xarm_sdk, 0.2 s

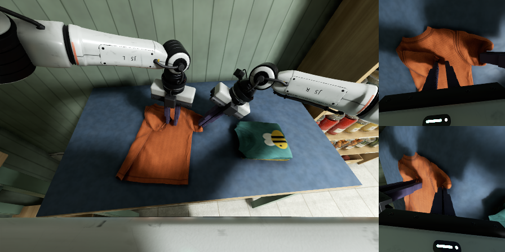R 480 -52 31, 4 55 -83, -17 -82 -55, 2. L 490 67 31, 1 13 -99, -21 -97 -13, 20. Base. Head 0 54. Camera 143 0 480, 58 0 -81, 0 -100 0
right.set_servo_cartesian([479.9, -51.5, 30.8, -146.4, 3.6, -9.2])
right.set_gripper_position(15)
left.set_servo_cartesian([489.6, 67.0, 30.6, -172.6, 1.0, -11.9])
left.set_gripper_position(133)
base.move(0.0, 0.0, 0.0)
head.move(-0.1, 54.4)

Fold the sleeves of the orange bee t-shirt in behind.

right.set_servo_cartesian([480.0, -51.4, 30.8, -146.4, 3.6, -9.2])
right.set_gripper_position(1)
left.set_servo_cartesian([488.7, 63.4, 33.6, -174.6, 0.8, -12.0])
base.move(-0.1, 0.0, 0.0)
